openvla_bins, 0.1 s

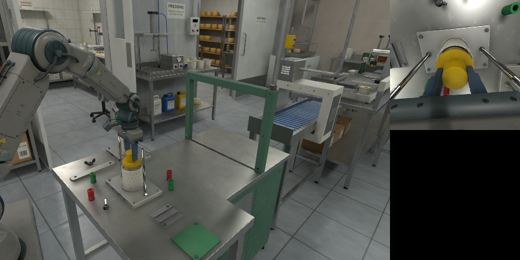R -255 100 1003, -4 92 40, -70 -31 64, 41. Base. Camera 663, 4 -92 -40

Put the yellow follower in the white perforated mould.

128 130 129 128 128 128 72 128 128 128
